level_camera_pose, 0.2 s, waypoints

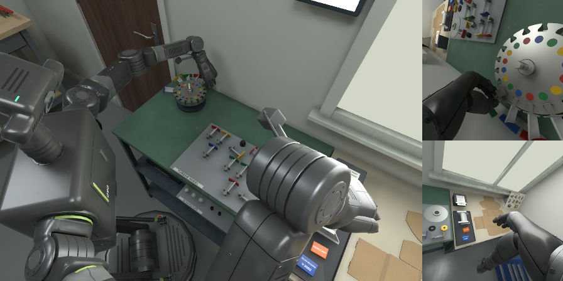R 175 402 142, 0 100 0, 98 0 22, 96, tips 15 -12 123, 21 106 124, 4 106 125, -13 107 122, -28 104 102. L -27 848 1005, 14 91 40, -44 -30 85, 1, tips 14 -40 125, 24 -55 125, 6 -56 125, -10 -43 55, -22 -42 51. Base. Camera 943, -1 80 59, 100 1 0
R544601285500600500598500522096t500500500i500500500m500500500r500500500l500500500 L493712501514591540456470585001t500500500i500500500m500500500r500500500l500500500 B500500500

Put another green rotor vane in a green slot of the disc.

L493713501514591540456470585000t502483493i498507497m500508497r500501500
